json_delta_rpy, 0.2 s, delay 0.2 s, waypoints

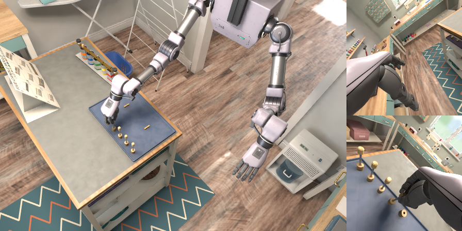R 730 -250 106, 1 0 -100, 100 10 1, 8, tips 15 35 125, 21 58 126, 5 58 125, -11 40 59, -27 38 54. L 592 425 292, 0 0 -100, -100 0 0, 96, tips 15 12 123, 26 -105 124, 5 -106 125, -16 -106 122, -40 -102 103. Base. Camera 1195 406 1292, -49 -30 -82, -62 78 9

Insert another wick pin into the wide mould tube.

{"right": {"position": {"x": -0.3, "y": 0.0, "z": 49.9}, "rotation": {"roll": 0.4, "pitch": 0.3, "yaw": 0.0}, "grip": 0.00, "thumb": {"thumb_x": 2.0, "thumb_y": 17.1, "thumb_z": -6.0}, "index": {"index_x": -1.0, "index_y": -10.0, "index_z": -3.0}, "middle": {"middle_x": 0.0, "middle_y": -5.4, "middle_z": -2.4}, "ring": {"ring_x": 0.0, "ring_y": 1.0, "ring_z": -2.0}, "little": {"little_x": 0.0, "little_y": 1.0, "little_z": -2.0}}, "base": {"forward": 0.0, "left": -0.2, "turn_left": 0.0}}
